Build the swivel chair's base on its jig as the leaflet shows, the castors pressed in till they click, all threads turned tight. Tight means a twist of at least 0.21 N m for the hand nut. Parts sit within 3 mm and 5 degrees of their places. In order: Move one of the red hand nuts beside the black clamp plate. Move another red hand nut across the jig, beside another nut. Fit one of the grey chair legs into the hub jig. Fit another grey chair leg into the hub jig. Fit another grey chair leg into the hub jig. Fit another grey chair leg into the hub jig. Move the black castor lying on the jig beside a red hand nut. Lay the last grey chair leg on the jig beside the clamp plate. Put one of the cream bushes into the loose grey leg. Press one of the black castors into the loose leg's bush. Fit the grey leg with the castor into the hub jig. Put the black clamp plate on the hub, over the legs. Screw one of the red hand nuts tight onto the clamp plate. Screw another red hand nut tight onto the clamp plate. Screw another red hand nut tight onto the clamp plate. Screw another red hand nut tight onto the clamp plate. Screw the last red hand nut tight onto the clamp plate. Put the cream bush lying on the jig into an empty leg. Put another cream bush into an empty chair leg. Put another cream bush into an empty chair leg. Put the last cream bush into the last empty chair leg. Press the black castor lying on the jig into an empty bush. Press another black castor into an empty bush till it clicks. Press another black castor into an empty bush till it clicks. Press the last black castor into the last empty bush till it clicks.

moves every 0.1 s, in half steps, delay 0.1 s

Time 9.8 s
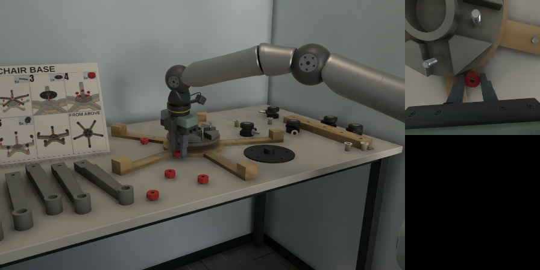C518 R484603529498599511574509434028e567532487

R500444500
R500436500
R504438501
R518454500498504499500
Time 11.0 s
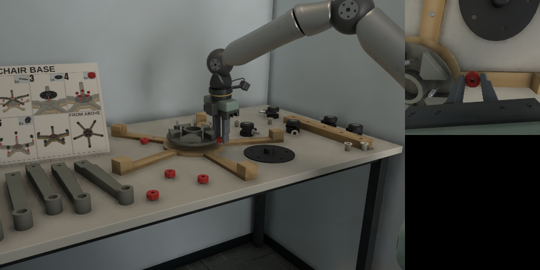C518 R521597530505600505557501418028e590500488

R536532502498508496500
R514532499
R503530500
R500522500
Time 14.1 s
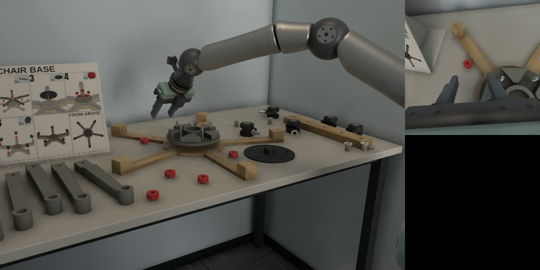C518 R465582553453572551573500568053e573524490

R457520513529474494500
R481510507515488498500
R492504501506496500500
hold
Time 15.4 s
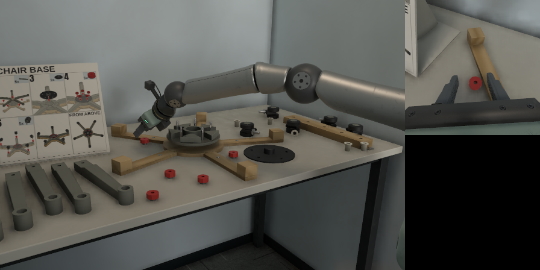C518 R452599559447564555560482578053e565544490

R493526508
R493522505
R497514503
hold
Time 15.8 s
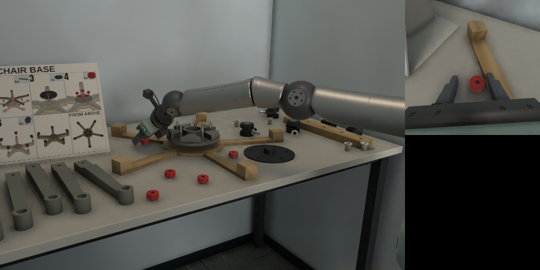C518 R451605561447564555560482578053e563556490

hold
R500500500500500500460
R500500500500500500460
R500500500500500500460
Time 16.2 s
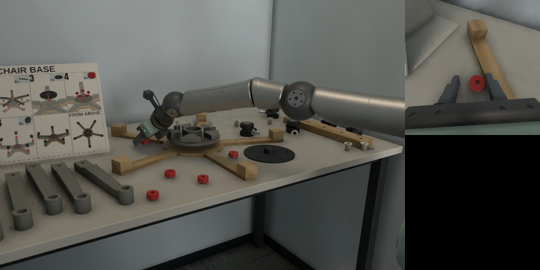C518 R451604561447564555560482578029e563555490

R500502500500500500490
R500502500500500500490
R500502500500500500490
hold
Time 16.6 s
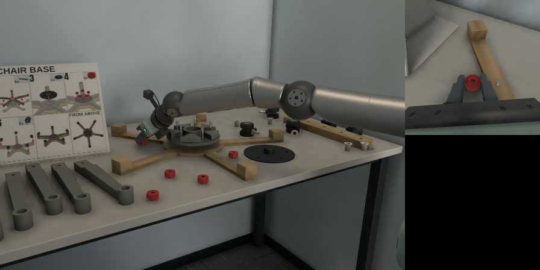C518 R451604561447564556560482578028e563555490

hold
hold
hold
R500502500500500500525
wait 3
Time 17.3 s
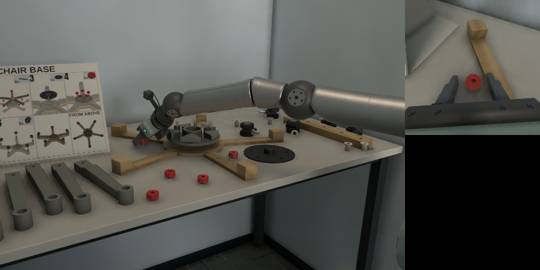C518 R451605561447564555560482578053e563555490

R498490499
R498474499
R503458497
R507446495
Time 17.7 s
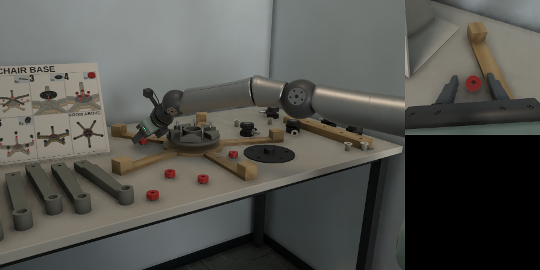C518 R451601561446564556560482578053e564551490

R511438491
R513438488
R512452489
R505478494
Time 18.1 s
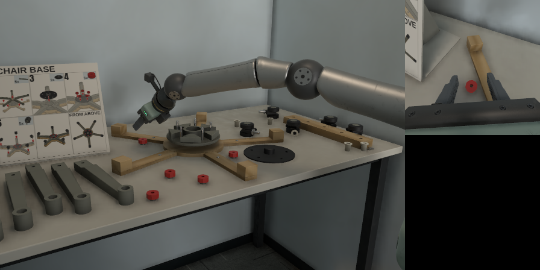C518 R453587559446563556560482578053e567537490

R501498498
hold
hold
R494520500500498500500
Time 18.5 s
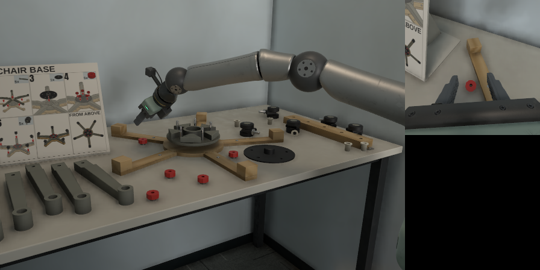C518 R454586558447564556560482578053e567537490

R490544502498494499500
R487558502498492499500
R488554505500494500500
R489546504
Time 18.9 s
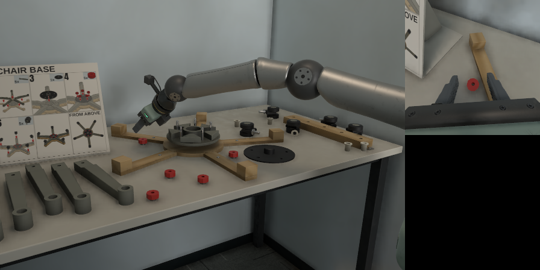C518 R452596559445565553557483580053e565546491

R493536505
R495524506
R496522505
R497512503
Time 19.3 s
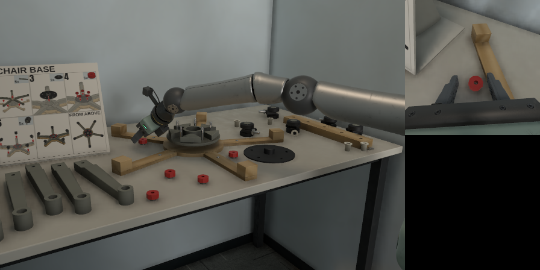C518 R450603560445565552556483581053e564555491

hold
hold
R498500499500500500460
R500500500500500500460
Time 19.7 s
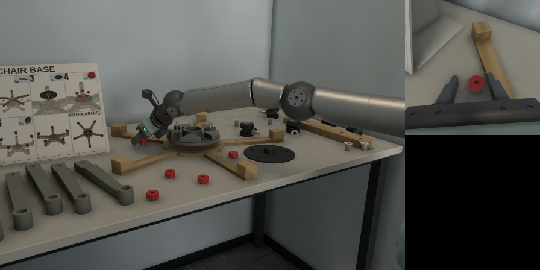C518 R450604560444564553556482581051e563556490

R500502500500500500464
R500502500
hold
hold
R500492500
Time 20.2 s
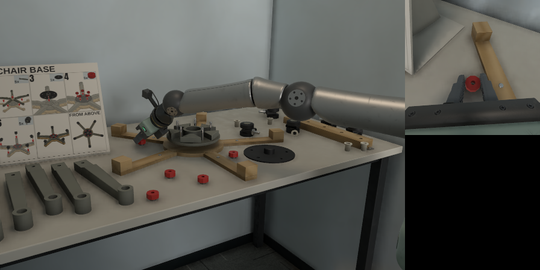C518 R450604560444564553556482581028e563556490

R501482498
R504470493
R508466485
R515472471497504500500
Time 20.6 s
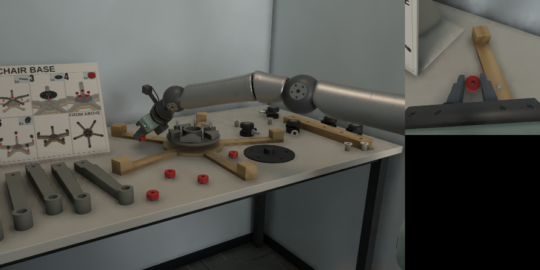C518 R450598558444564553556482581028e565547491

R527484454496506502500
R537492434495506503500
R546496421495508503500
R552498410495510503500e512402423
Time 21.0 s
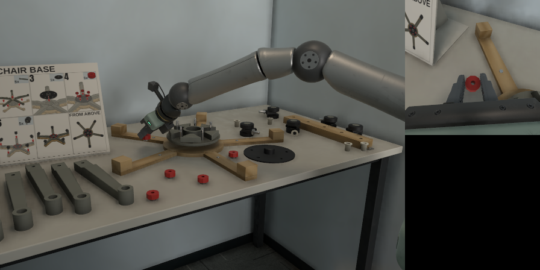C518 R458596545445564553561487579028e568524482

R558500404495512503500e511414409
R559498400495512503500
R557500399495512503500
R551504412496510502500
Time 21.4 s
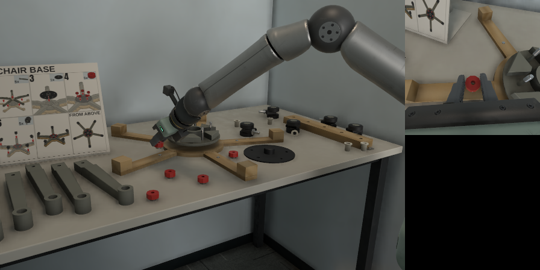C518 R471595523447565555567493574028e571507460

R541510429496508502500
R525518453
R513526474500502500500
R505532488
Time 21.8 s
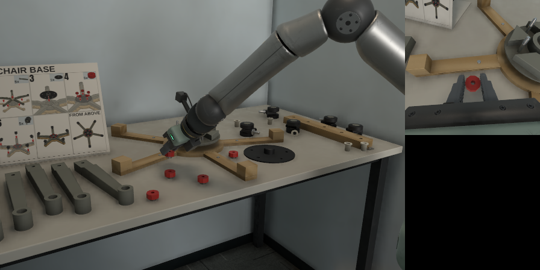C518 R478599512449565556570495571028e571505447

R501528496
R500520500
R498514499
hold
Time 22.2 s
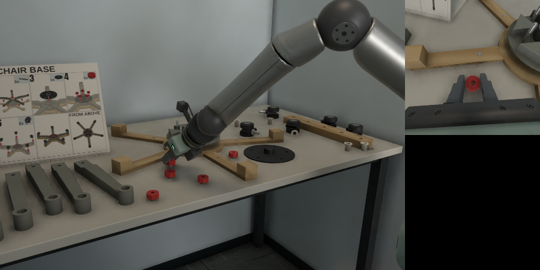C518 R478604512449565556570494571028e568508444

R500502500
hold
hold
R500502500500500500521
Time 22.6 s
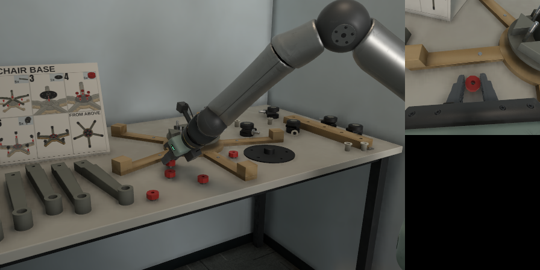C518 R478604512449565556570495571028e568508444

hold
hold
hold
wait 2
R500490500
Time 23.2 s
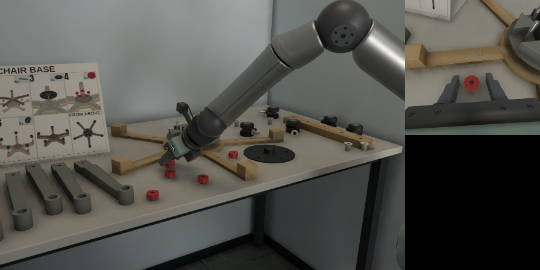C518 R478604512449565556570495571049e568508443

R498478499499502502500
R495468493491510508500
R491464486482520514504
R481470476472536526500
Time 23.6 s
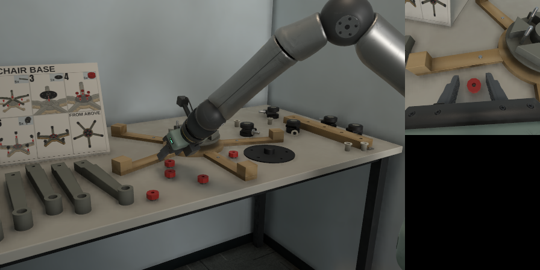C518 R477597510449566556576504565049e572504448

R477480466461548535500
R473488461454556540500
R473488461453560541500
R470492458455562543500
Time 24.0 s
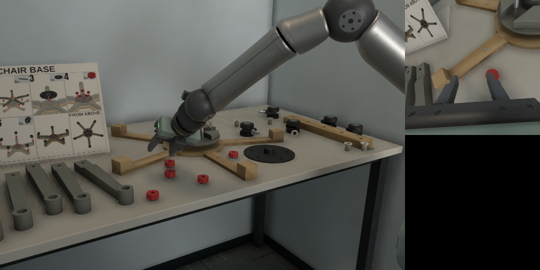C518 R472594503452569554588539529053e572504448

R470492458455562543500
R470490458455562543500
R472488459456564541500
R472490459456564538500
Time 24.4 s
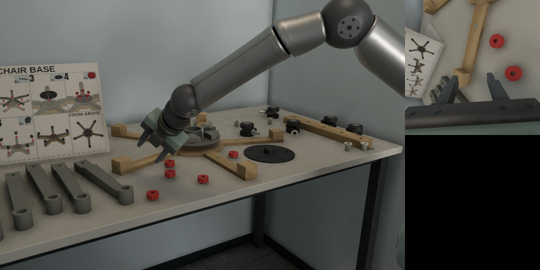C518 R464592493455573552565567463053e569507443

R472492459457564540500
R472490459457566540500
R472490456458568538500
R472488459458568538500
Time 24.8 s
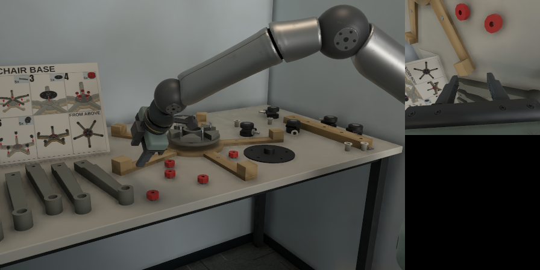C518 R458589484458576549513559420053e566512438

R470492458458568538500
R471490461460570537500
R472490459461568535500
R473490461464566535500
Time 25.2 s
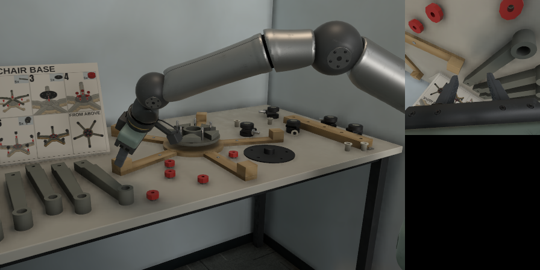C518 R452587475461580546461532413053e563518435

R475492465468562530500
R481494473476548521500
R488496484484530515500
R494498492492514509500
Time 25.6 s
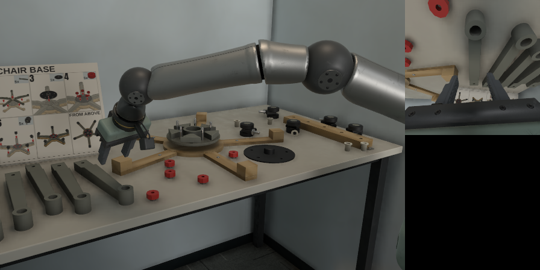C518 R448586468464582544424501435053e558527433

hold
R500500500
hold
R500502500
R497510503
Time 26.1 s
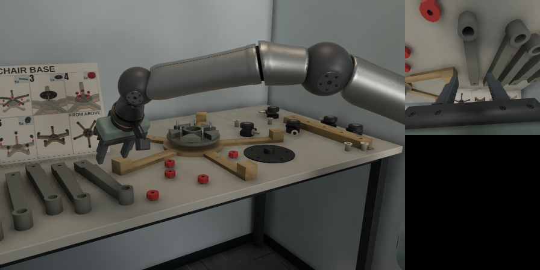C518 R447586468463582544423500436053e558527433

R496524507
R492542512
R490556515
R488560514
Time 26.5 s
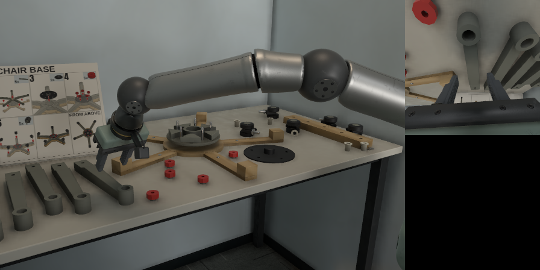C518 R446594470464582544423500436053e556533434

R491554511500502500500
R493542508
R496534507
R497522503
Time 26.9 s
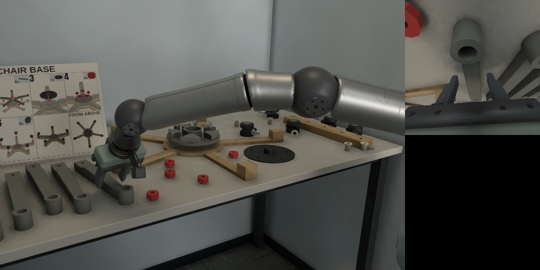C518 R444604472464582545422500437053e554539435

R499512502
R500506500
hold
hold
